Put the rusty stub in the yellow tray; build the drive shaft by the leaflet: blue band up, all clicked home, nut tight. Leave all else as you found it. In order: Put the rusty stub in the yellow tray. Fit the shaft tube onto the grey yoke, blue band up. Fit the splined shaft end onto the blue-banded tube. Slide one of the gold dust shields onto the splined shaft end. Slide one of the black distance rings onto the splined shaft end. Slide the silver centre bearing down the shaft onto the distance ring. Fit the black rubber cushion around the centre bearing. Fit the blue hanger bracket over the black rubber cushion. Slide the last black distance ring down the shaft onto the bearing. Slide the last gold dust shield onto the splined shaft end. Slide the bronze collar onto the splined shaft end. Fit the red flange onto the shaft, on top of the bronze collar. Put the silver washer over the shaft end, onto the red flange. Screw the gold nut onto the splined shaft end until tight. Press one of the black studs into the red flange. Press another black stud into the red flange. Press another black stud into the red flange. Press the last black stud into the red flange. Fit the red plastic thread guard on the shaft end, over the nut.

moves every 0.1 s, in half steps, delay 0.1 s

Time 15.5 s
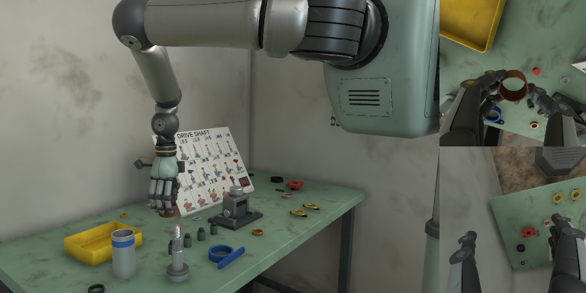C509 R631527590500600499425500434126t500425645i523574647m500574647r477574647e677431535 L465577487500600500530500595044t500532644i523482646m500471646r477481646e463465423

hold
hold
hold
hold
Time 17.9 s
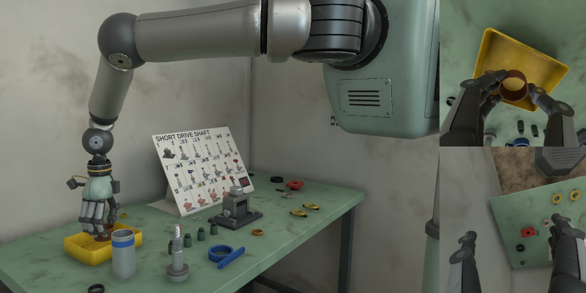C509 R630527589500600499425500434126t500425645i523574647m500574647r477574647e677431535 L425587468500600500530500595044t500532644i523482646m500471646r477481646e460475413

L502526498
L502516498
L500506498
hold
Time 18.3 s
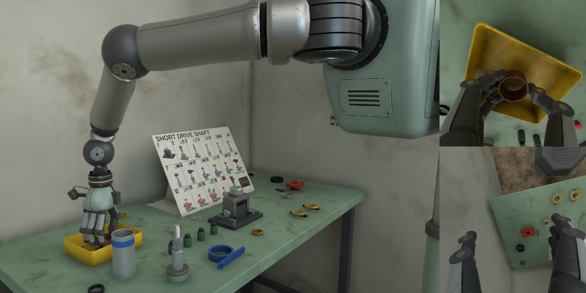C509 R630527589500600499425500434126t500425645i523574647m500574647r477574647e677431535 L425594468500600500530500595044t500532644i523482646m500471646r477481646e461479415

hold
hold
hold
L502502498
hold
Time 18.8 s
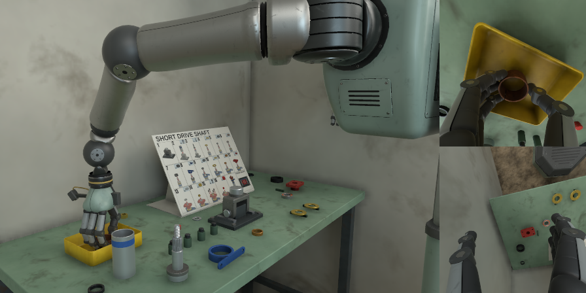C509 R630527589500600499425500434126t500425645i523574647m500574647r477574647e677431535 L425594468500600500530500595044t500532644i523482646m500471646r477481646e461480415

hold
L500498498
hold
hold
hold
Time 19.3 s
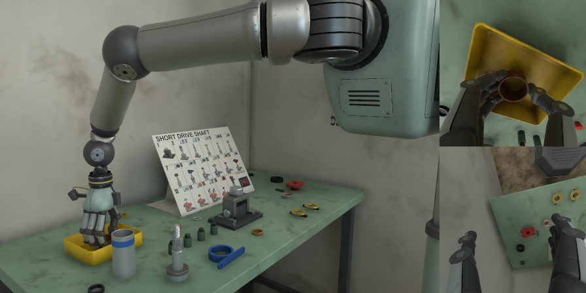C509 R630527589500600499425500434126t500425645i523574647m500574647r477574647e677431535 L425594468500600500530500595044t500533644i523482646m500471646r477481646e461480415

Lt500472491i500513495m500516495r500515494
Lt500488497i500506498m500507498r500507498
Lt500501500i500500501m500500501r500500501
Li500499500m500499500r500499500
hold
Lt500500499i500499500m500499500r500499500
Lt500501500i500498500m500498500r500498500
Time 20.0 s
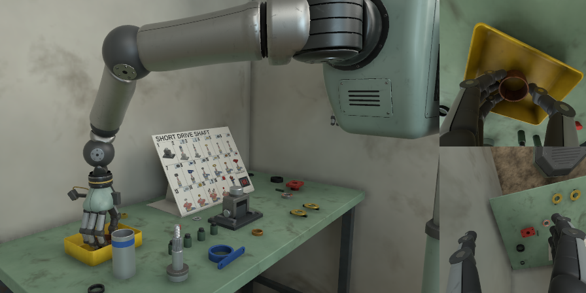C509 R630527589500600499425500434126t500425645i523574647m500574647r477574647e677431535 L425594468500600500530500595048t500535644i523480647m500469646r477479647e461480415

Lt500505500i500492500m500494500r500492500
Lt500507500i500487499r500487499
Li500486499m500496500r500486499
Lt500503501i500490500m500499500r500491500
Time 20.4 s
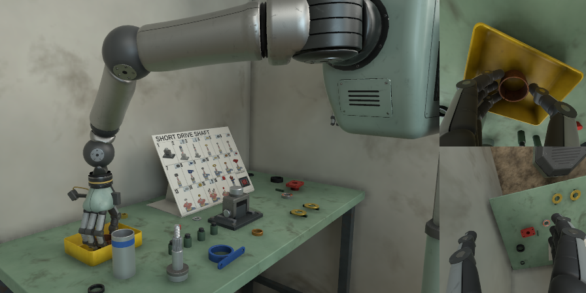C509 R630527589500600499425500434126t500425645i523574647m500574647r477574647e677431535 L425594468500600500530500595055t500538644i523474647m500465647r477473647e461480415

Lt500499500i500495500m500501500r500496500
hold
Lt500497500
Lt500496500
hold
Lt500500501i500498500m500498500r500498500
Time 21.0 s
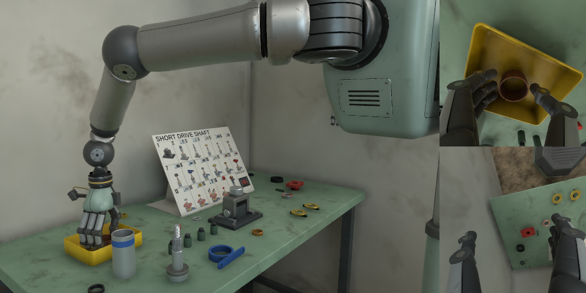C509 R630527589500600499425500434126t500425645i523574647m500574647r477574647e677431535 L425594468500600500530500595055t500538645i523465646m500465647r477465646e461480415

L502488498t500501500
L502474496t500501500r500499500
L500450496500496500500t500501500i500498500m500498500r500498500
L502426494500490500500t500501500
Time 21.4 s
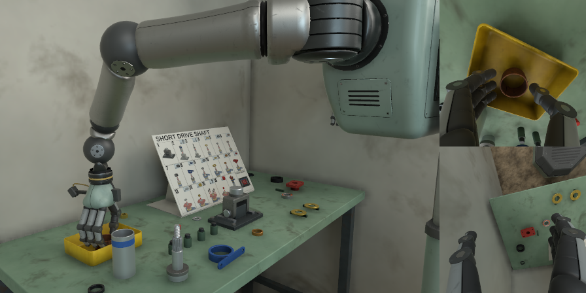C509 R630527589500600499425500434126t500425645i523574647m500574647r477574647e677431535 L425590467500600500530500595058t500539645i523463646m500463647r477463646e460478414

L511414485500484500500
L520412469500480500500
L534426452500480498500
L545440439500478498500
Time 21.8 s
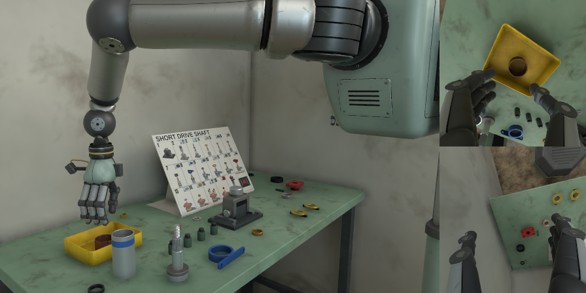C509 R630527589500600499425500434126t500425645i523574647m500574647r477574647e677431535 L429571462499600501516499599059t500539645i523462646m500462646r477462646e458466400

L551460428498478500500
L554476424498478500500
L554490424500480498500
L549500431500482498500e511504431
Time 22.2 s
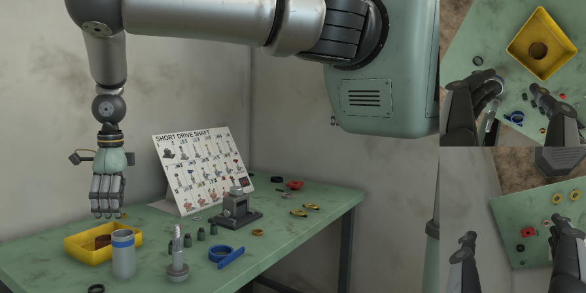C509 R630527589500600499425500434126t500425645i523574647m500574647r477574647e677431535 L439565447499600500501500600059t500539645i523462646m500462646r477462646e458464384

L538510451500486498500
L520516471500490498500
L509514487498494500500
hold
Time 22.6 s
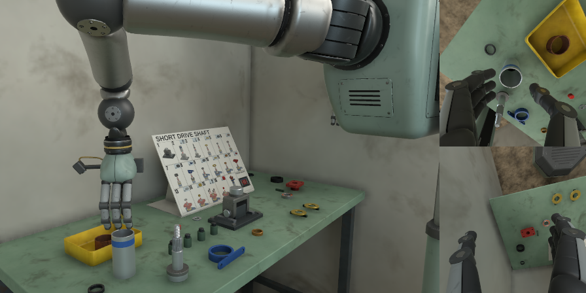C509 R630527589500600499425500434126t500425645i523574647m500574647r477574647e676431535 L446567438500600500492500600059t500539645i523462646m500462646r477462646e460466372

hold
hold
hold
hold
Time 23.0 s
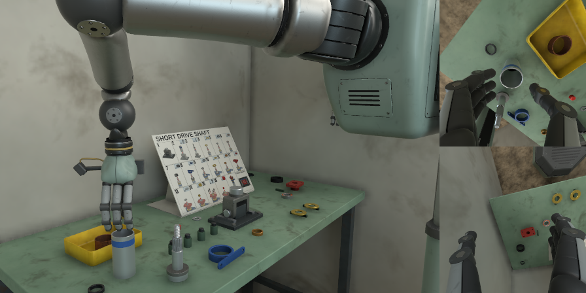C509 R630527589500600499425500434126t500425645i523574647m500574647r477574647e676431535 L446568438500600500491500600059t500539645i523462646m500462646r477462646e460466372

L500498500
hold
hold
hold
L502516496
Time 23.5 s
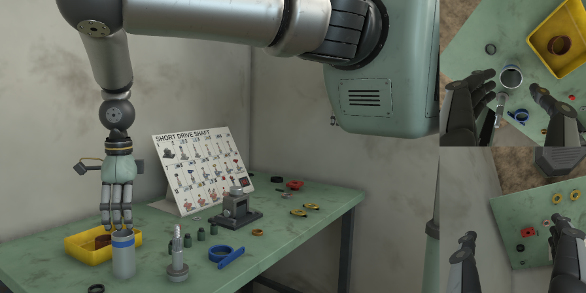C509 R630527589500600499425500434126t500425645i523574647m500574647r477574647e676431535 L446568438500600500491500600059t500539645i523462646m500462646r477462646e460466373

L503534492
L503552492
L500558494
L500548496502500500500
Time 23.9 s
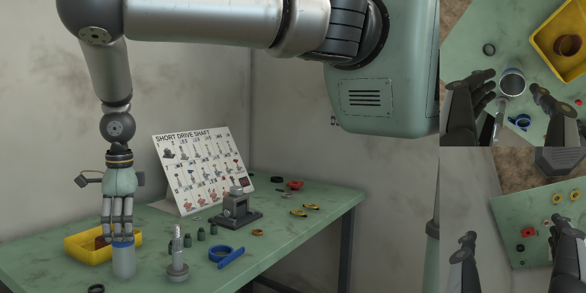C509 R630527589500600499425500434126t500425645i523574647m500574647r477574647e676431535 L446578438500600499491501600059t500539645i523462646m500462646r477462646e459470375

L502532496
L502516496
hold
hold
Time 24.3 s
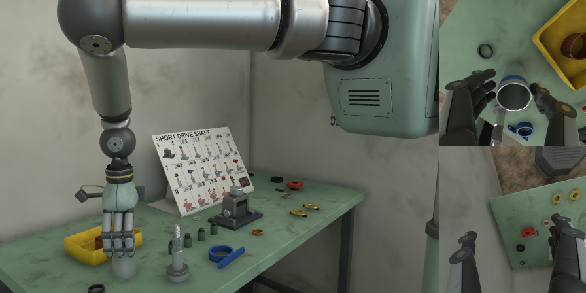C509 R630527589500600499425500434126t500425645i523574647m500574647r477574647e676431535 L446583437500600500491500600059t500539645i523462646m500462646r477462646e459472375

Lt500498500i500502500m500502500r500502500
Lt500495500i500505500m500505500r500505500
hold
Lt500495500i500505500m500505500r500505500
Lt500495500i500505500m500505500r500505500
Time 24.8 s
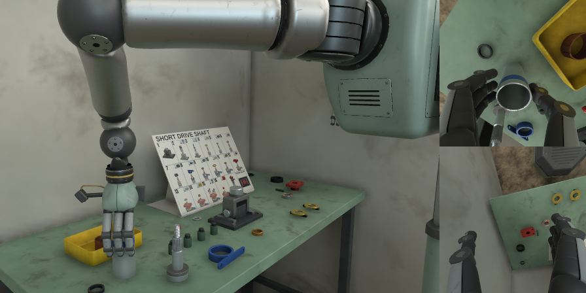C509 R630527589500600499425500434126t500425645i523574647m500574647r477574647e676431535 L446583437500600500491500600051t500536645i523467646m500467647r477466646e459472375

Lt500499500i500505500m500505500r500505500
Lt500501500i500505500m500505500r500505500
Lt500501500i500505500m500499500r500505500
Li500505500m500499500r500505500
Li500505500r500505500
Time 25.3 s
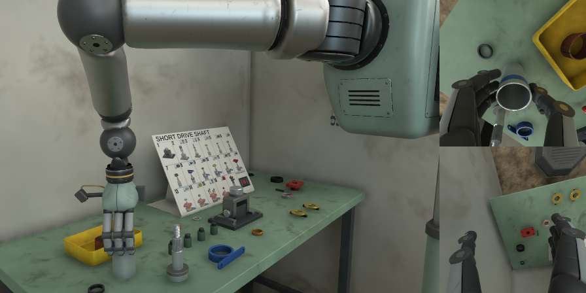C509 R630527589500600499425500434126t500425645i523574647m500574647r477574647e676431535 L446583437500600500491500600048t500536645i523472646m500470647r477472646e459472375

Li500504500r500505500
Li500504500r500505500
Li500504500r500505500
Li500504500r500505500
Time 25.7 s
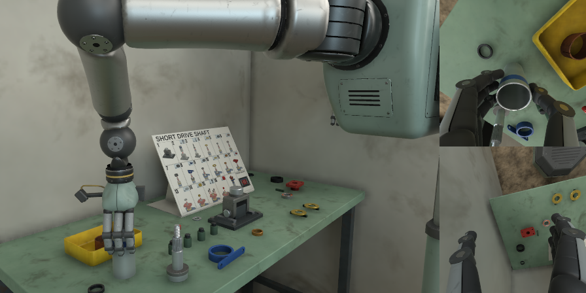C509 R630527589500600499425500434126t500425645i523574647m500574647r477574647e676431535 L446583437500600500491500600050t500536645i523478646m500468647r477479646e459472375

Li500505500r500505500
Lt500494499i500502499m500503499r500502499
Lt500480495i500508497m500510498r500508497
Lt500468489i500514495m500516496r500514495
Lt500466487i500516494m500517496r500517494
Lt500466487i500518494m500519495r500518493
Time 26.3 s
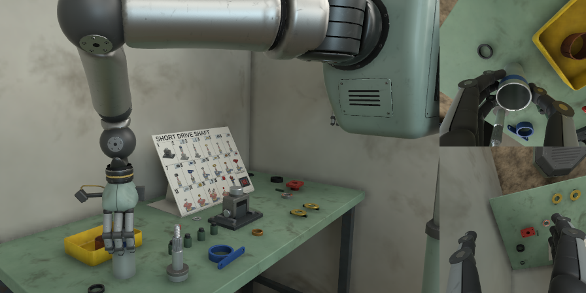C509 R630527589500600499425500434126t500425645i523574647m500574647r477574647e676431535 L446583437500600500491500600045t500533645i523480646m500470646r477481646e459472375

hold
Lt500468488
hold
L500496500
L502484500
L504470504500498500500
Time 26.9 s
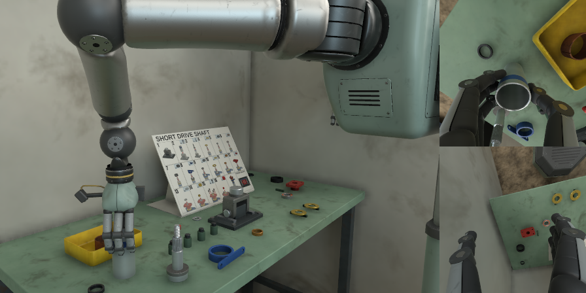C509 R630527589500600499425500434126t500425645i523574647m500574647r477574647e676431535 L446583437500600500491500600044t500532644i523480646m500470646r477481646e459472375

L519460519500494500500
L535452539500492500500e496478530
L550452562500490500500
L559458572500488500500
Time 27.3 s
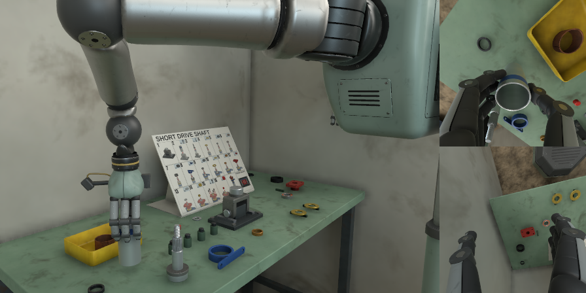C509 R630526588500600499425500434126t500425645i523574647m500574647r477574647e676431535 L451574444500600500487500599044t500532644i523480646m500470646r477481646e459467380

L565464577500486500500
L565468577500486500500
L565468577500486500500e500484584
L564468579500486500500e505482593
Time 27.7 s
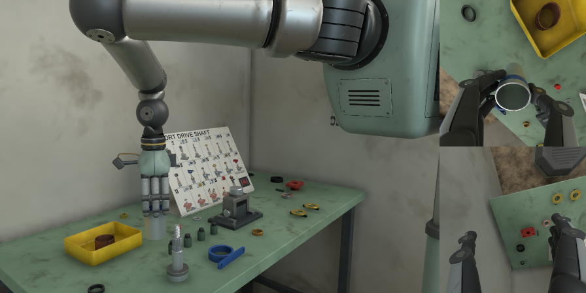C509 R630527589500600499425500434126t500425645i523574647m500574647r477574647e676431535 L463567459500600500478500597044t500532644i523480646m500470646r477481646e458466391

L563468577500486500500e510486589
L566468579500486498500e517476594
L565468577500488498500e525468594
L562466579500488500500e529472592
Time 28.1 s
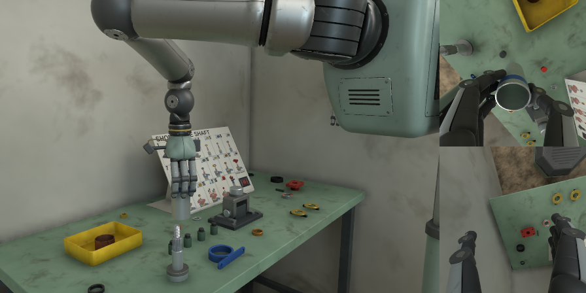C509 R630527589500600499425500434126t500425645i523574647m500574647r477574647e677431535 L478561477500600500467500594044t500532644i523480646m500470646r477481646e460461411

L564468579500486500500e533482591
L564468579502486500500e542468587
L563470577502486500500e548470586
L561470575500486500500e550484582
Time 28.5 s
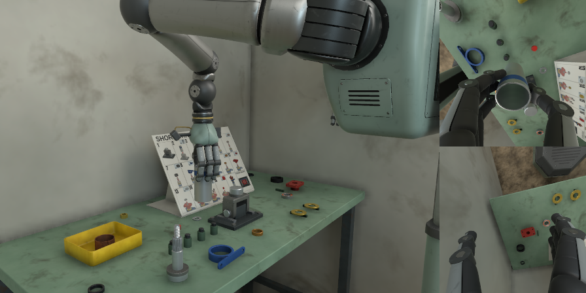C509 R630527589500600499425500434126t500425645i523574647m500574647r477574647e677431535 L494554497500600500457500590044t500532644i523480646m500470646r477481646e470453435

L566472579500486500500e556490582
L565476577502488500500e566480581
L563478575502488500500e569482575
L553484566502488500500e562494563
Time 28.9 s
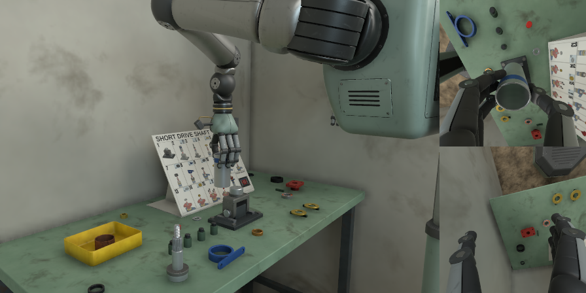C509 R630527589500600499425500434126t500425645i523574647m500574647r477574647e677431535 L507549512500600500449500586044t500532644i523480646m500470646r477481646e480450448

L539490547500492500500
L522494528502496500500
L509496509
hold
